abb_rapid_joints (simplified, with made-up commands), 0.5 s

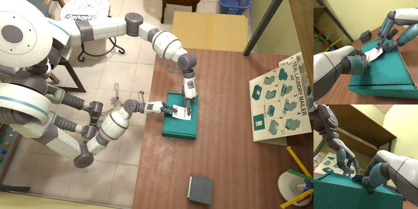R joints 47 15 -40 116 -60 -57 79, 763 -18 868, 89 1 -46, 45 -26 86, 0, tips 22 47 153, 26 62 154, 9 56 79. L joints 101 38 -71 84 98 -53 -35, 842 64 837, 5 -16 -99, -35 92 -17, 0, tips 44 -96 117, 40 -138 148, 8 -50 80. Torso joints 351. Base. Camera 750 -447 1881, -8 41 -91, 99 12 -3
T_ROB_R: MoveAbsJ [47.0,14.9,-40.4,115.5,-60.3,-56.6,78.8], v10, fine, tool0;
T_ROB_R: g_MoveTo 0.0;
T_ROB_R: Set_thumb [22.2,46.8,152.7];
T_ROB_R: Set_index [25.7,62.4,154.5];
T_ROB_R: Set_middle [8.9,56.1,78.7];
T_ROB_L: MoveAbsJ [101.3,38.4,-71.0,83.7,97.7,-53.0,-34.7], v10, fine, tool0;
T_ROB_L: g_MoveTo 0.0;
T_ROB_L: Set_thumb [44.0,-96.1,116.7];
T_ROB_L: Set_index [40.4,-138.3,148.4];
T_ROB_L: Set_middle [7.8,-49.8,80.5];
Set_torso [351.4];
Set_base [0.0,0.0,0.0];

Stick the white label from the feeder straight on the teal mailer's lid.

T_ROB_R: MoveAbsJ [47.0,14.9,-40.4,115.5,-60.2,-56.6,78.7], v10, fine, tool0;
T_ROB_R: g_MoveTo 0.4;
T_ROB_R: Set_thumb [23.7,51.3,151.7];
T_ROB_R: Set_index [25.7,60.4,154.0];
T_ROB_R: Set_middle [8.9,56.2,78.7];
T_ROB_L: MoveAbsJ [101.3,37.9,-71.8,83.2,96.7,-53.3,-34.2], v20, fine, tool0;
T_ROB_L: Set_thumb [43.9,-96.1,116.6];
T_ROB_L: Set_index [39.5,-134.2,150.4];
T_ROB_L: Set_middle [7.8,-49.8,80.4];
Set_base [0.0,-0.1,0.0];
